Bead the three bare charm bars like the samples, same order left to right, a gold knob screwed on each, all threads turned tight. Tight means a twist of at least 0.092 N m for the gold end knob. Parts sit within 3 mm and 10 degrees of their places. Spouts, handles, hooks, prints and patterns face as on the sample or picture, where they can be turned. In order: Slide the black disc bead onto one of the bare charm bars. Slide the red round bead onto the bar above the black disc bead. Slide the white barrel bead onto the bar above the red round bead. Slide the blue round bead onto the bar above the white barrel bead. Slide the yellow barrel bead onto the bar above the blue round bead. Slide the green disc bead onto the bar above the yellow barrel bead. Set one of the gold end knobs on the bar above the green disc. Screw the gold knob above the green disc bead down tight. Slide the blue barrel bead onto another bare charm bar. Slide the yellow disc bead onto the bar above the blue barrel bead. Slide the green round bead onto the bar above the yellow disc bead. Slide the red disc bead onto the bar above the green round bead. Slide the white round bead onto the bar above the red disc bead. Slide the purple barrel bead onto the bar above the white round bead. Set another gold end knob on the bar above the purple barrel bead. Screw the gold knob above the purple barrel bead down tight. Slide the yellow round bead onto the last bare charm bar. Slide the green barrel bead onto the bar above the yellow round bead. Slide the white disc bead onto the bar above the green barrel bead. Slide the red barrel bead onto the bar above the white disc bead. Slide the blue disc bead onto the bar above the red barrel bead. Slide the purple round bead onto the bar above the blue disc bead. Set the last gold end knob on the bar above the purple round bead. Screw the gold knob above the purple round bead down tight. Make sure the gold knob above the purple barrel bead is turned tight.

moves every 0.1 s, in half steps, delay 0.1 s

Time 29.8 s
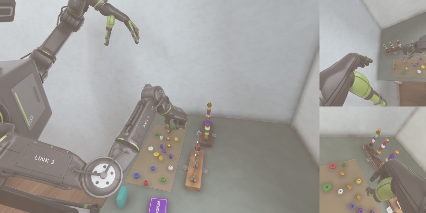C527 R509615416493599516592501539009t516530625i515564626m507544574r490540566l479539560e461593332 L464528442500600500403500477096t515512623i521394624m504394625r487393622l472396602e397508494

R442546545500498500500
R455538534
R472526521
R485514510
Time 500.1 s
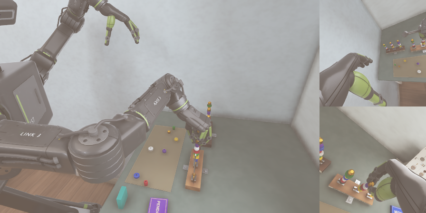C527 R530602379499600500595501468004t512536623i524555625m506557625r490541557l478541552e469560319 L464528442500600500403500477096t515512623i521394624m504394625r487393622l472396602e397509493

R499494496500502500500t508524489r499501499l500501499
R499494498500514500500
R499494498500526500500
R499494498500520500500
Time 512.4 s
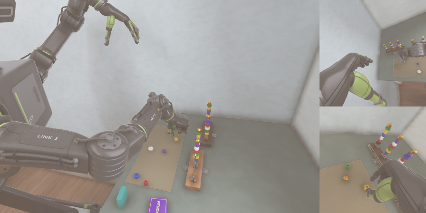C527 R516625422493598516592501539011t515528625i515565625m507543574r490540566l479539559e468574333 L464528442500600500403500477096t515512623i521394624m504394625r487393622l472396602e397508494

R497530499
R497534499
R499528498t500507499i500496500
R499518498
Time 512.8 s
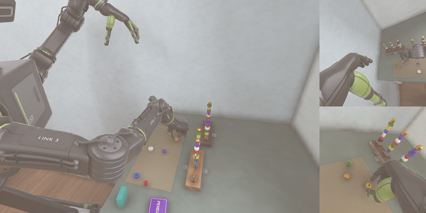C527 R516631422492598515592501539011t515528625i515565625m507543574r490540566l479539559e467578334 L464528442500600500403500477096t515512623i521394624m504394625r487393622l472396602e397508494

R497508499t500506500i500495500
Rt501500500i500499500
Rt501502499i501496499m500500498r500500498l500500499
Rm500500497r500500497l500500498
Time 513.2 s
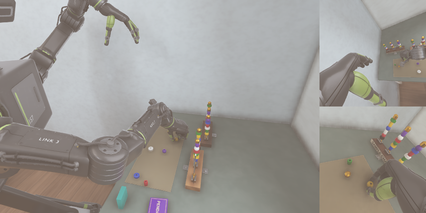C527 R516633422493598516592501539006t515532625i515562626m507543574r490540566l479539559e467579334 L464528442500600500403500477096t515512623i521394624m504394625r487393622l472396602e397508494

Rt500505499i501495499m500500497l500500497
Rm500500497r500501498
Rr500501498
R499494498
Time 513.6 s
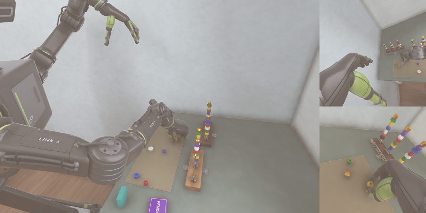C527 R516633422493598516592501539005t515532624i516561626m507544570r490541563l478539556e467579334 L464528442500600500403500477096t515512623i521394624m504394625r487393622l472396602e397508494

R500468494
R501436487e511464483
R505416468
R506410447
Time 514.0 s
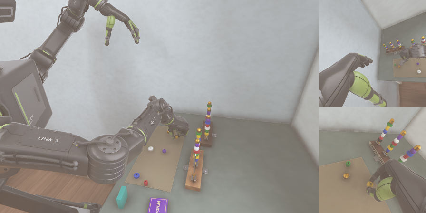C527 R516624420493599516592501539005t515533625i516561626m507544570r490541562l478539556e469573330 L464528442499600500403499477096t515512623i521394624m504394625r487393622l472396602e397508493

R510414430
R512424419
R514436411
R514442407e488468430
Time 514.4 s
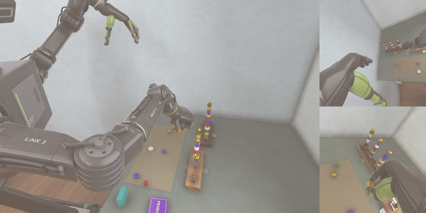C527 R519607404493598516592500539005t515533625i516561626m507544570r490541562l478539556e468566315 L464528442500600500403500477096t515512623i521394624m504394625r487393622l472396602e397508493

R515450404
R516456400
R515464398
R516470400
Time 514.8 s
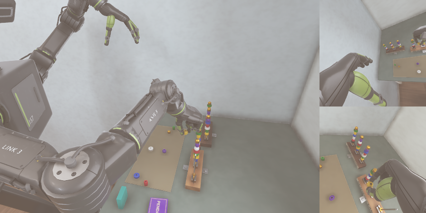C527 R523597383493598516592500539005t515533625i516561626m507544570r490541562l478539556e463561299 L464528442500600500403500477096t515512623i521394624m504394625r487393622l472396602e397508494

R513480410
R510488424
R507494450
R503498473
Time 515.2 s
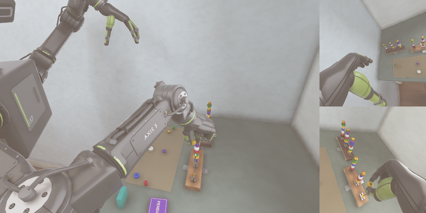C527 R526593365493598516592500539005t515533625i516561626m507544570r490541562l478539556e458561289 L464528441500600500403500477096t515512623i521394624m504394625r487393622l472396602e397508494

R499498492t502505499i500496499
R499498498
hold
hold
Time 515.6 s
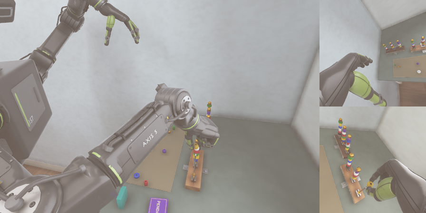C527 R526593362493598516592501539005t515533625i515561626m507544570r490541562l478539556e458561289 L464528442500600500403500477096t515512623i521394624m504394625r487393622l472396602e397508493

hold
hold
R497498503
hold
hold
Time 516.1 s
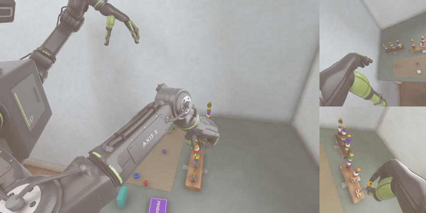C527 R526593363493598516592500539005t516533625i515561626m507544570r490541562l478539556e458561289 L464528441500600500403500477096t515512623i521394624m504394625r487393622l472396602e397508494

hold
R497510499
R499520498
R499522498e500504500
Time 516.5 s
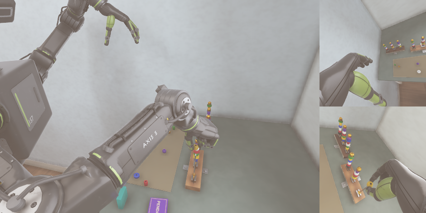C527 R526596363493598516592501539005t516533625i515561626m507544570r490541562l478539556e458562289 L464528441500600500403500477096t515512623i521394624m504394625r487393622l472396602e397508494

R500518500e500502500
R498514501e500502500
R498518501
R498536501t500504499
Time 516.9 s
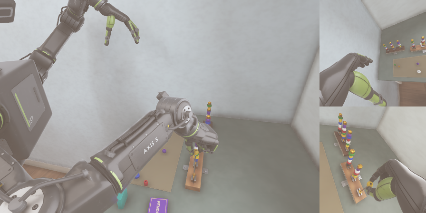C527 R526600363493599516592501539005t516533625i515561626m507544570r490541562l478539556e457563288 L464528442500600500403500477096t515512623i521394624m504394625r487393622l472396602e397508494

R498558501
R498578501
R498586501
R498566501
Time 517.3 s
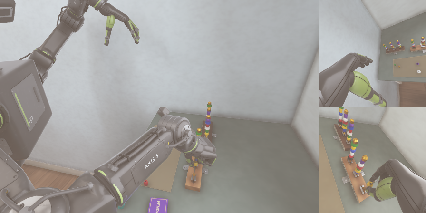C527 R526616363492598516592501539005t515533625i515561626m507544570r490541562l478539556e456569289 L464528441500600500403500477096t515512623i521394624m504394625r487393622l472396602e397508494

R497538499t500503499
R496514500t500501500i500499500
Rt500499500i500501500
R498496501t500497500i499503500
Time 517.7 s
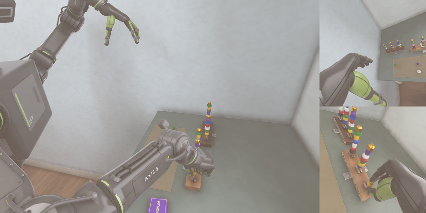C527 R526622363493598516592501539006t515532625i515562626m507544570r490541562l478539556e456572289 L464528441500600500403500477096t515512623i521394624m504394625r487393622l472396602e397508494

Rt500496500i499505500
Ri500504500
Ri500502500m500500502r500500502l500500501
Rl500500502
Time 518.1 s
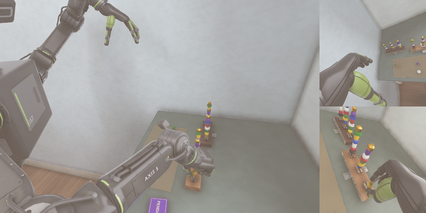C527 R526622363493598516592501539012t515528625i515566626m507544571r490541564l478539558e456572289 L464528441500600500403500477096t515512623i521394624m504394625r487393622l472396602e397508494

R498498501m500500502r500500502
Ri500499500m499500502r500500502l500500502
Rm499500502
Rm500500502l501500501
Rr500499501
R498492501
R498464501
R498432501t500502500i500498500
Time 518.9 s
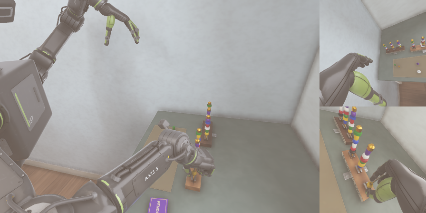C527 R526621363493598516592501539011t515528625i515565626m507543574r490540566l479539559e456571289 L464528441500600500403500477096t515512623i521394624m504394625r487393622l472396602e397508494

R498410501e505458496
R498398505
R492404531
R488424560501502502500
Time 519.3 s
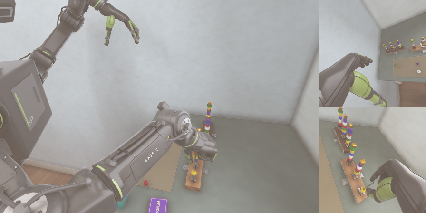C527 R526601364493598516592500539009t515530625i515564626m507543574r490540566l479539559e458562290 L464528441500600500403500477096t515512623i521394624m504394625r487393622l472396602e397508494

R487450584500504500500
R484472600500506500500
R483488607500508500500
R483498607500508500500e531488582
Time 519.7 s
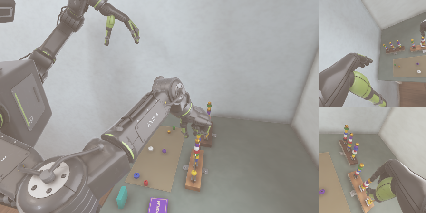C527 R524592383493598516593501536009t515530625i515563626m507543574r490540566l479539559e465560304 L464528442499600500403500477096t515512623i521394624m504394625r487393622l472396602e397508493

R482506605499506498500
R483512603499508498500
R483520603500508500500
R482526601502508499500
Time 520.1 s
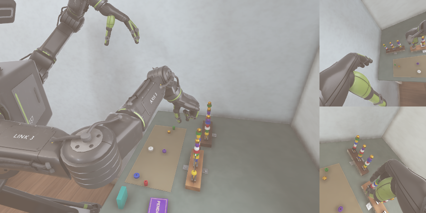C527 R520595406494599516595501530009t515530625i515563626m507543574r490540566l479539559e470559323 L464528442500600500403500477096t515512623i521394624m504394625r487393622l472396602e397508493

R484532600502508499500
R485538596499508498500e497508593
R483546592499506498500
R486552587501506497500
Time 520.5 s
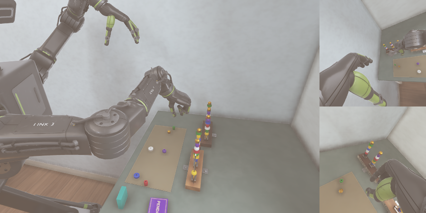C527 R517603428495599516597501525009t515530625i515563626m507543574r490540566l479539559e469562343 L464528442500600500403500477096t515512623i521394624m504394625r487393622l472396602e397508493

R488566575502506499500
R489574562502506499500
R491570540
R494556517499502498500
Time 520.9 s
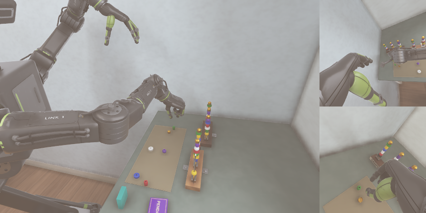C527 R515618444495598517598501521009t515530625i515563626m507543574r490540566l479539559e465569359 L464528442500600500403500477096t515512623i521394624m504394625r487393622l472396602e397508493

R499534503
R499516498
hold
hold
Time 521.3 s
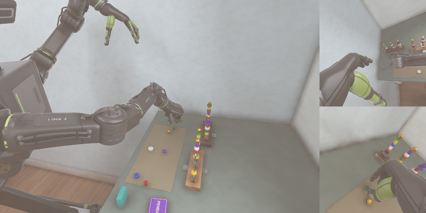C527 R515625445496599516598501520009t515530625i515563626m507543574r490540566l479539559e463572360 L464528442500600500403500477096t515512623i521394624m504394625r487393622l472396602e397508493

hold
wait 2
R499498496
R498498494
hold
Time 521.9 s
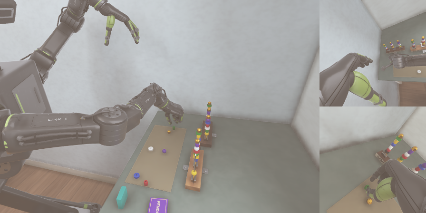C527 R515625445496599516598501520009t515530625i515563626m507543574r490540566l479539559e464572360 L464528442500600500403500477096t515512623i521394624m504394625r487393622l472396602e397508493

R499496496
hold
R499500498
R497514499e497504508
R497526499e494508507
R499530498e494512507
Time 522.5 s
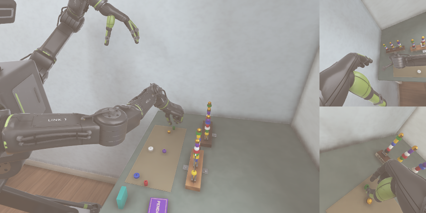C527 R515627445496599516598501520009t515530625i515563626m507543574r490540566l479539559e463573360 L464528442500600500403500477096t515512623i521394624m504394625r487393622l472396602e397508493

R499528498t500506500i500493500
R497518499
R497508497t500506499i501492499
R499502496t500503499
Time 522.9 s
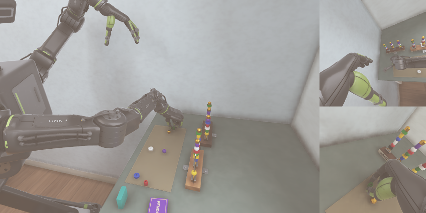C527 R515633445496599516598501520003t515534625i515559627m507543574r490540566l479539559e462575361 L464528442500600500403500477096t515512623i521394624m504394625r487393622l472396602e397508493

Rt501505498i501494498m500500498r500501498l500500499
Rm500500497l500500498
Rt501505499r500500497
Rm500500498r500500498l500500498
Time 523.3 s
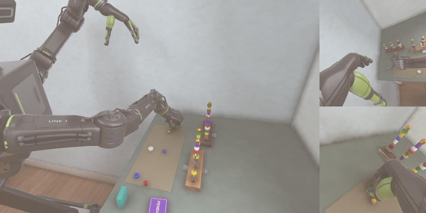C527 R515633445496599516598501520002t515533625i516558626m507544571r490540563l479539557e462575361 L464528442500600500403500477096t515512623i521394624m504394625r487393622l472396602e397508493

hold
R497494497
R499470492
R503442480
R505426456502498499500
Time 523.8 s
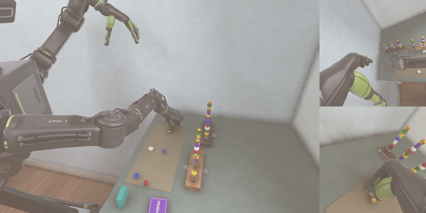C527 R515629444496599516598501520003t515533625i516558626m507544570r490541563l479539556e464573358 L464528442500600500403500477096t515512623i521394624m504394625r487393622l472396602e397508493

R507424433503494501500
R511432417501492502500e526468415
R511440410500492500500e520468411
R512446408500492500500e512472408
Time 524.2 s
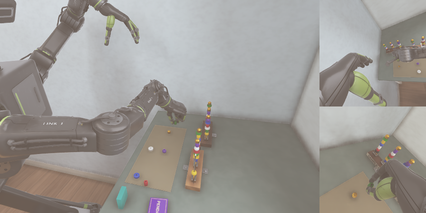C527 R517614429496598517597500524003t515533625i516558626m507544570r490541563l479539556e469566339 L464528442500600500403500477096t515512623i521394624m504394625r487393622l472396602e397508493

R512452406499492503500
R513456403501492502500
R512460401500492500500
R513462399500492500500
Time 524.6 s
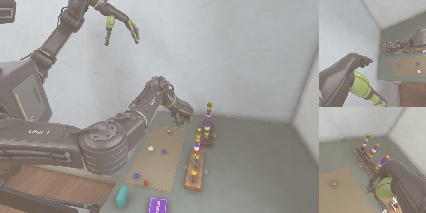C527 R520604409494598517595500530003t515533625i516558626m507544570r490541563l479539556e469563319 L464528442500600500403500477096t515512623i521394624m504394625r487393622l472396602e397508493

R513466399501492502500
R513470399501492502500e480484424
R511474400498492501500
R511478400498494501500
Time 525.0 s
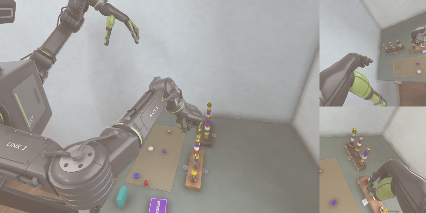C527 R523597387493598517593500536003t515533625i516558626m507544570r490541563l479539556e465560302 L464528442500600500403500477096t515512623i521394624m504394625r487393622l472396602e397508493

R512482401500494500500
R511488415
R507492433500496500500
R504496460
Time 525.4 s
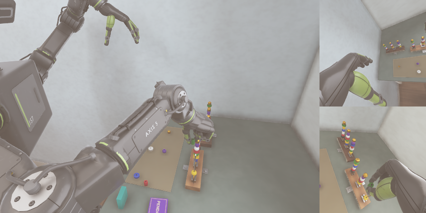C527 R526594367493598516592500539003t515533625i516558626m507544570r490541563l479539556e459560290 L464528441500600500403500477096t515512623i521394624m504394625r487393622l472396602e397508493

R503496480
R500498494
hold
hold
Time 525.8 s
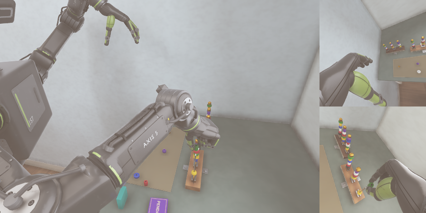C527 R526594363492598516592500540003t515533625i516558626m507544570r490541563l479539556e458560289 L464528442500600500403500477096t515512623i521394624m504394625r487393622l472396602e397508493

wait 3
R497498503
hold
R497498503
hold
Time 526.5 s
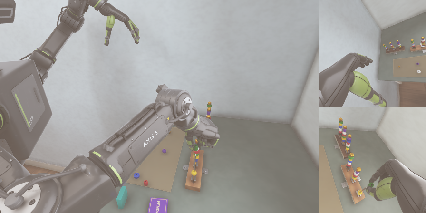C527 R526594363492598516592500540003t515533625i516558626m507544570r490541563l479539556e458560289 L464528441500600500403500477096t515512623i521394624m504394625r487393622l472396602e397508493

hold
R498506501
R501514502
R501518502
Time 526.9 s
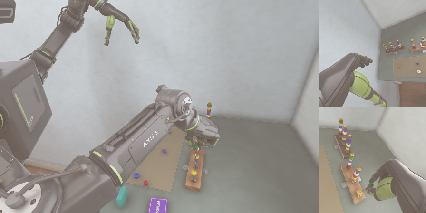C527 R526595363492598516592501540003t515533625i516558626m507544570r490541563l479539556e458561289 L464528441500600500403500477096t515512623i521394624m504394625r487393622l472396602e397508493

R498516501i501496499m500500499r500501499l500501499
R498514501
R498516501e500500500
R498530501
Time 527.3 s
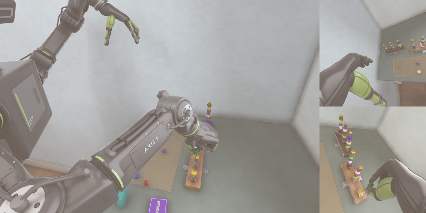C527 R527599363492598516592501540002t515533625i516558626m507544570r490541562l478540556e458562289 L464528441500600500403500477096t515512623i521394624m504394625r487393622l472396602e397508493

R498546501
R498566501
R498570501
R498554501
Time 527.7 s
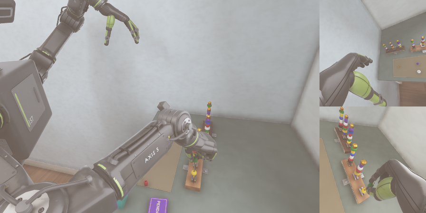C527 R527611363492598516592501540002t515533625i516558626m507544570r490541562l478540555e457567289 L464528441500600500403500477096t515512623i521394624m504394625r487393622l472396602e397508493

R498532501t501504499i500497499
R496512501t500501500i500499500
Rt500499500i500501500
R498498501t500497500i500503500
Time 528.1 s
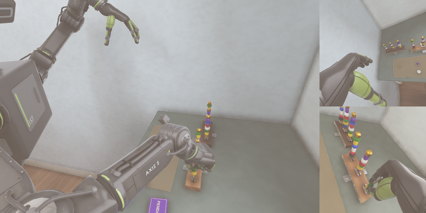C527 R526618363492598516592500540003t515533625i516559626m507544570r490541562l478540555e457569289 L464528441500600500403500477096t515512623i521394624m504394625r487393622l472396602e397508493

Rt500495500i500505500
Ri499506499m500500502r500500502l500500502
Rt500499499i499503499
Rm500500502
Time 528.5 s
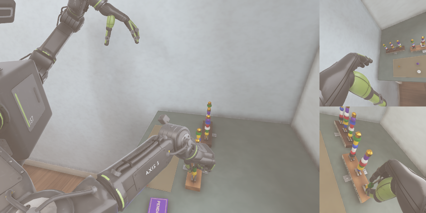C527 R527618363492598516592501540010t515528625i516563626m507544571r491541563l478540557e457569289 L464528441500600500403500477096t515512623i521394624m504394625r487393622l472396602e397508493

Rm500500502r499500502l500500501
Rt500501500
Rm499500502l500500501
Rr500499501
hold
R497492499l501499501
R497468499
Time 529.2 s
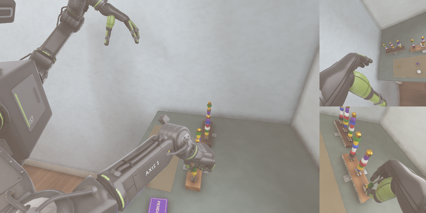C527 R527618363492598516592501540009t515530624i515564625m506543574r490540566l478540559e457569289 L464528441500600500403500477096t515512623i521394624m504394625r487393622l472396602e397508493

R498440501t500496500i500503500
R494420507e508466503
R486420514t500497500e508466505
R464456539e507482508
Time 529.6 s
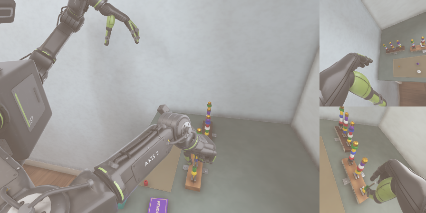C527 R526605364493598516592500540013t515527624i515566625m506544574r490540566l479539559e458563289 L464528441500600500403500477096t515512623i521394624m504394625r487393622l472396602e397508494

R442500562e510498515
R435524572
R435530572
R435536572
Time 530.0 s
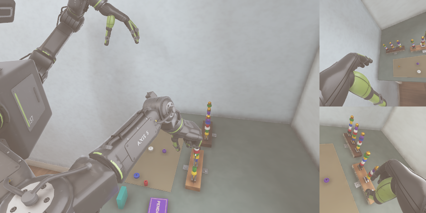C527 R514605377493598516592500540014t515527624i515567625m506544574r490540566l479539559e460564293 L464528442500600500403500477096t515512623i521394624m504394625r487393622l472396602e397508493

R435536572
R436540569
R437540566
R437542566e515526550
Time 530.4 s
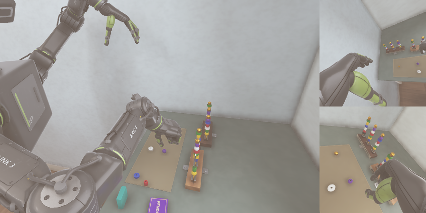C527 R501614392493598516592501540014t515527624i515567625m506544574r490540566l479539559e463571301 L464528442500600500403500477096t515512623i521394624m504394625r487393622l472396602e397508493

R440542563e513526553
R450538555e509528548
R460534541e505524537
R475522524e503514525
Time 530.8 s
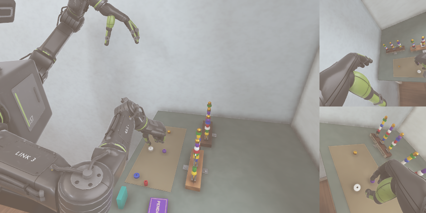C527 R489623405493598516592501540014t515527624i515567625m506544574r490540566l479539559e465576311 L464528442500600500403500477096t515512623i521394624m504394625r487393622l472396602e397508493

R487512511e501508515
Re500504506
R498498501
hold
